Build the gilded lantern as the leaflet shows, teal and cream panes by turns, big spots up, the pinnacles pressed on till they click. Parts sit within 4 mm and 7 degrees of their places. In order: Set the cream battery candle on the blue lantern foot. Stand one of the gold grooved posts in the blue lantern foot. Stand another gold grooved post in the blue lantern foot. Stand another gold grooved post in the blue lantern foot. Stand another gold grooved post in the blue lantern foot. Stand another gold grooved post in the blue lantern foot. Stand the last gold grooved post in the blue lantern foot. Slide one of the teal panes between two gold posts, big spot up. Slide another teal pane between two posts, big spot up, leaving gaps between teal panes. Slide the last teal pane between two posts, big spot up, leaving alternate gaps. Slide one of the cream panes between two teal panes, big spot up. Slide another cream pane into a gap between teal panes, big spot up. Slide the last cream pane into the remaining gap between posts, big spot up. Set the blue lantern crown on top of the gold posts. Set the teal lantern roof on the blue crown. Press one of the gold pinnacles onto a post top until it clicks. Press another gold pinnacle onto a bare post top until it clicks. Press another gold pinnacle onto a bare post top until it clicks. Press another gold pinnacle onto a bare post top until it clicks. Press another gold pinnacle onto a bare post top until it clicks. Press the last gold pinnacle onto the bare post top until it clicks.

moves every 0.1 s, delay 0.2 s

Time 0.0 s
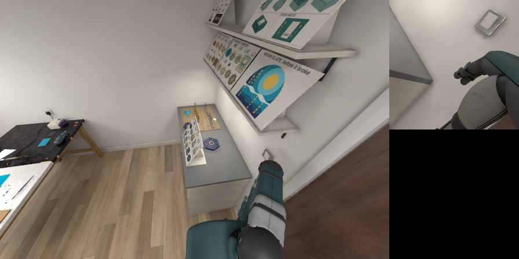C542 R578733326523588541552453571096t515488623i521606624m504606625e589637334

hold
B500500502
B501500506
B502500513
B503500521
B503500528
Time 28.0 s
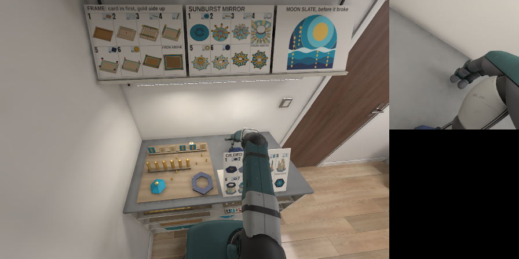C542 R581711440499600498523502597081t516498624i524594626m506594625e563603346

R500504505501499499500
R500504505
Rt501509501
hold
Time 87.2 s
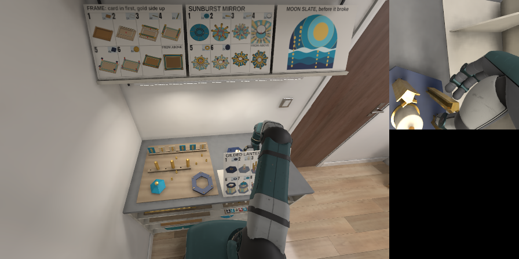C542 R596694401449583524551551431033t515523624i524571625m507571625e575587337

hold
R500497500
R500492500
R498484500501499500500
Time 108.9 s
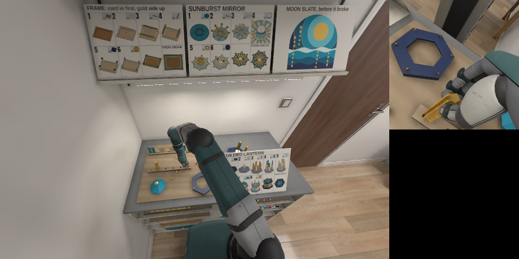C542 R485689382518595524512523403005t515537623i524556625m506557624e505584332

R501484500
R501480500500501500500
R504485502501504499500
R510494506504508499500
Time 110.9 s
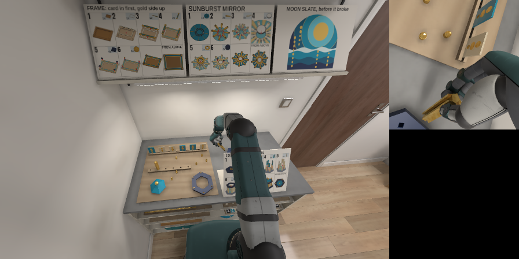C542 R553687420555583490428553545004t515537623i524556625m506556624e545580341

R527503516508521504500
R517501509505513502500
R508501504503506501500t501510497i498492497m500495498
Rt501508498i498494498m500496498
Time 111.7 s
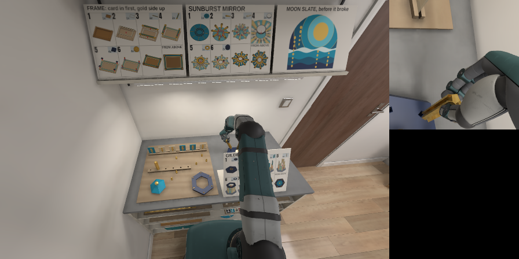C542 R565689427545588483447541574005t515537624i524556625m506556625e552584342

R500504500502503501500
R501505500502503501500
R500505500
R500504500
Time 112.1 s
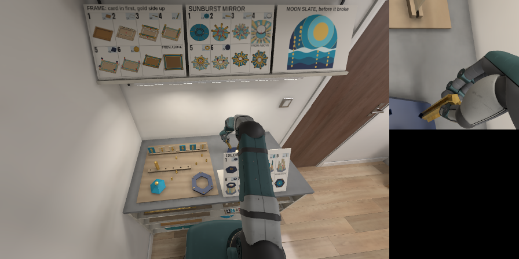C542 R565690428543589484449539577005t515537624i524556625m506556625e552584342

R500505500
R501507500
R501507500
R501505499
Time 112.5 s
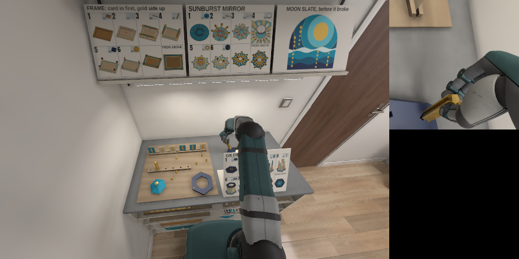C542 R565693428543589484449538577005t515537624i524556625m506556625e552585342

R501503499
hold
Rt501511496i498493497
Rt502512496i498492497m500495498
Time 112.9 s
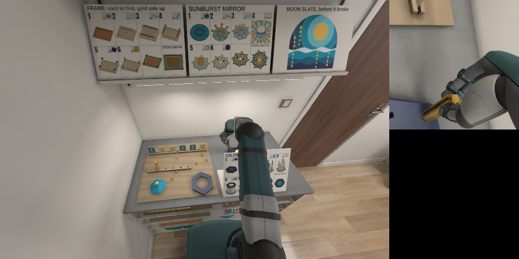C542 R566694428543589485449538577005t515536624i523556625m506556624e552586343

Rt502513495i498491496
R505500499500500500500t502512496i499492497
R509498498t501511496
R511498497501500499500i499493497
R512498497t501508497i499495498m500497498
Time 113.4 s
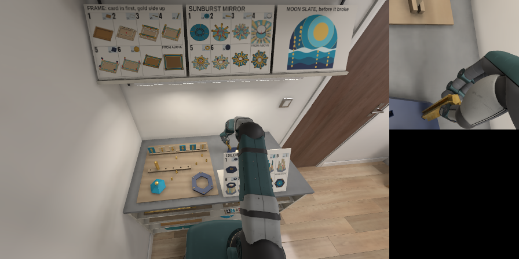C542 R567693427544589485449538577005t515536624i524556625m507556624e553585342

R513499497t500503499i499499499m500499499
R513499497500499499500t500499500i500502500m500501500
R513499497i500502501m500502501
R512500497501499499500m500502500
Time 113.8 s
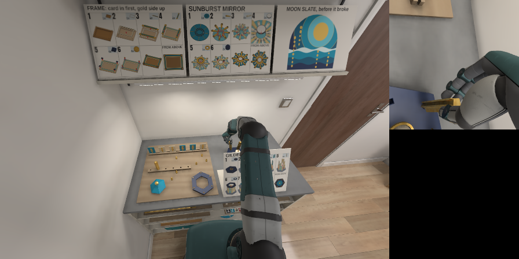C542 R572692426545588486449538577007t515534624i524556624m507557624e555584341

R510502498m500501500
R509504499501500499500
R506506499i499499499
R502506499t501496499i499505499m500506500
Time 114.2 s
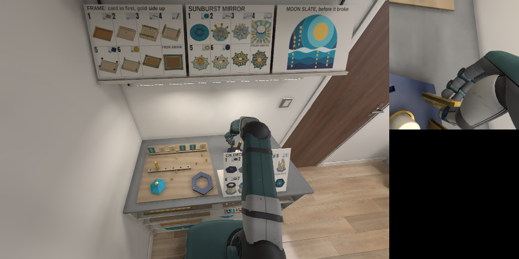C542 R576693425546588487449538577011t514533624i524559626m507559624e557584341

R501504500t501489500i500513499m500511501
Rt502488500i500514499m500511501
Rt500493500i500509500
Rt500498500i500502500
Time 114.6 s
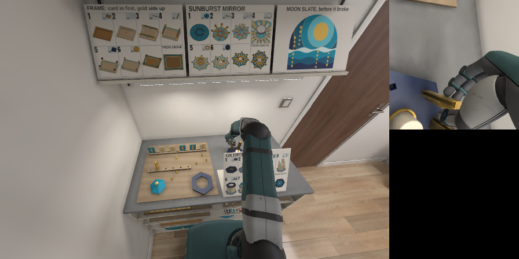C542 R576695425546588487449538577029t515525624i524569625m507568625e557585341

Ri500499501
Ri500498501
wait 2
R500496500
R499492499
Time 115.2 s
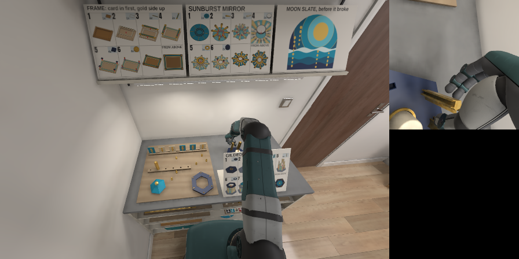C542 R576695425546588487449538577033t515522624i523570626m507570626e557585341

R497486499499499500500
R493481497499496499500t500499501i500502500m500502500
R482480494498491498500
R469483489497486497500t500499500
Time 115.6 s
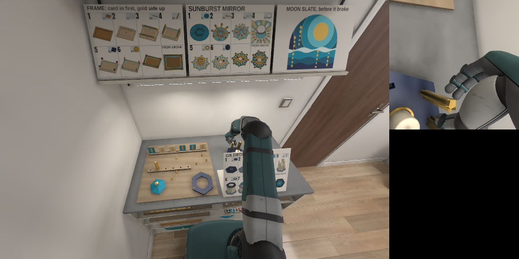C542 R575689425547587488448539576034t515522624i523570626m507571626e556581340

R454489485495480496500
R443494481494474495500
R437497478493471495500
R435497477493469495500
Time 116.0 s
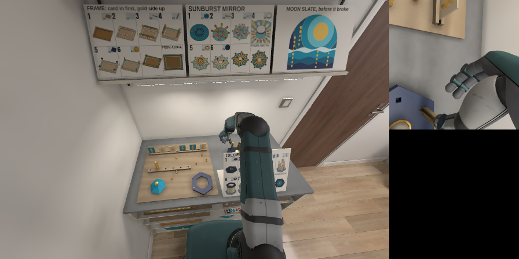C542 R558684419554584497431546556036t515521624i524572626m507572626e547573337

R434498478493469495500
R434498478494468495500
R435498477494468495500
R436497477494468495500
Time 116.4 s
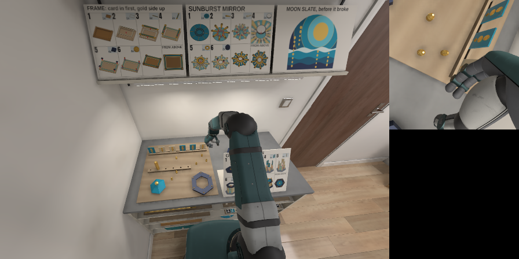C542 R531683411558580516418555516036t515521624i524572626m507572626e534569333

R436498477494468495500
R436498478495468495500
R436498478495468496500
R437498477495468496500
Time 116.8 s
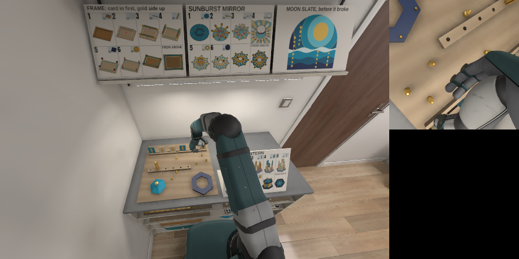C542 R504682402551578535425561474036t515521624i524572626m507572626e520568329

R437498478495468496500
R437497479495468496500
R438497479495468496500
R438497479495469496500
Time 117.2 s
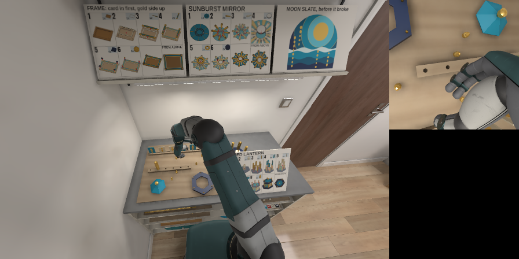C542 R473681393533579552454561436036t515521624i524572626m507572626e507570325

R439497479495470496500
R440497480495470497500
R446498482496473497500
R454498485496478498500
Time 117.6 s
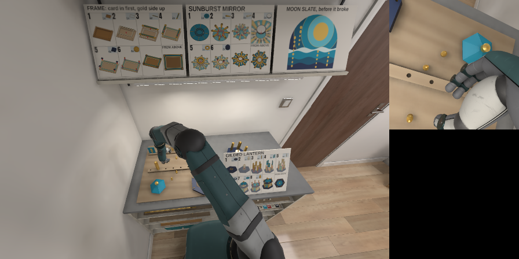C542 R450679385515582556486558419036t515521624i524572626m507572626e494578321

R468498490497485499500
R480499494498490499500
R492499498
R498500500
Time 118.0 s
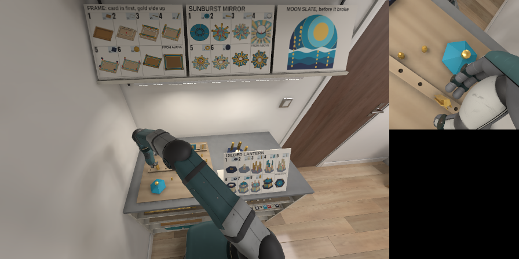C542 R434679380504584554509553416036t515521624i524572626m507572626e486586319

hold
hold
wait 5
R500504501
R500510501
